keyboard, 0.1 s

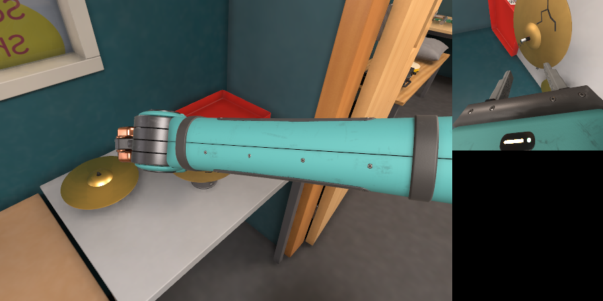R -98 398 497, -3 64 77, 4 77 -64, 64. Camera 587, 1 64 77, 100 -2 0

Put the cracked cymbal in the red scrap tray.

> d5 f10 s14 i6 e3 l1
